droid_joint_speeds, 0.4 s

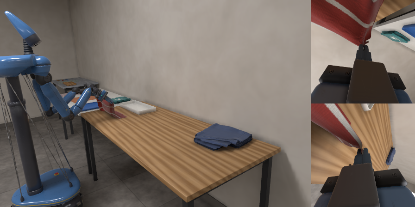R joints -17 17 117 -33 -95 -59, 605 -184 174, 66 -37 -66, 57 -32 76, 4. L joints -6 1 128 -8 -61 -158, 599 191 182, 93 3 -37, -13 96 -24, 2. Torso joints 594. Base. Camera -123 -2041 628, 53 81 -24, 83 -56 -5

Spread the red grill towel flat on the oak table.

[-0.01, -0.03, 0.02, -0.01, 0.01, 0.01, 1.00, 0.00, -0.04, 0.01, 0.00, 0.03, 0.01, 1.00, 0.000, 0.000, 0.000, 0.000]
